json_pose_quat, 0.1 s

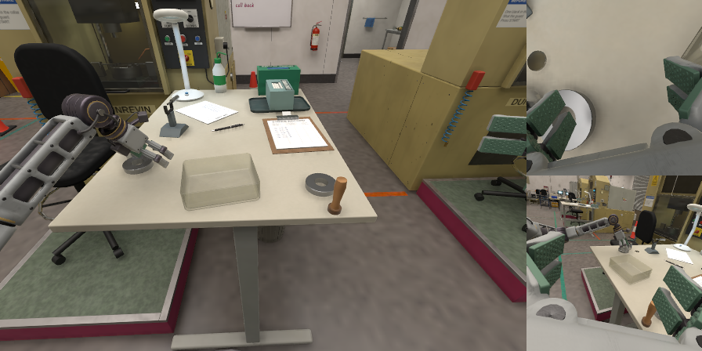R 393 -222 1386, 22 97 -7, 96 -22 -14, 112. L 671 471 1133, 53 -17 -83, -31 -95 0, 112. Camera 112 17 1519, 79 14 -59, 18 -98 0
{"right": {"position": [0.393, -0.222, 1.386], "rotation": [0.464, -0.602, -0.416, -0.499], "gripper": 0.112}, "left": {"position": [0.671, 0.471, 1.133], "rotation": [0.044, 0.945, -0.153, 0.285], "gripper": 0.112}}

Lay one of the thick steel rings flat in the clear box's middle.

{"right": {"position": [0.393, -0.223, 1.386], "rotation": [0.464, -0.602, -0.416, -0.500]}, "left": {"position": [0.670, 0.493, 1.144]}}
